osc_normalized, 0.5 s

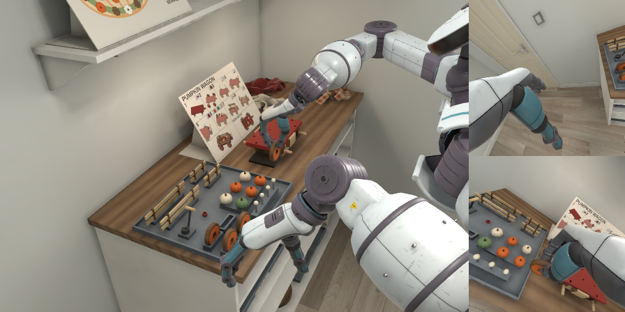R 645 -69 171, 1 0 -100, 100 2 1, 9, tips 21 42 153, 33 71 155, 9 71 154. L 379 538 268, 1 0 -100, -83 -56 -1, 119, tips 21 14 152, 30 -130 154, 6 -130 154. Base. Camera 120 1052 897, 44 -72 -53, -87 -49 -6

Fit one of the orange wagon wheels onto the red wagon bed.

[-0.087, -0.744, -0.087, -0.008, 0.001, 0.002, 1.00, 0.000, 0.000, 0.000, 0.000, 0.000, 0.000, 0.000, 0.000, 0.000, 0.000, 0.000, 0.000, 0.000, 0.000, 0.000, -1.00, 0.000, 0.000, 0.000, 0.000, 0.000, 0.000, 0.000, 0.000, 0.000, 0.000, 0.000, 0.000]
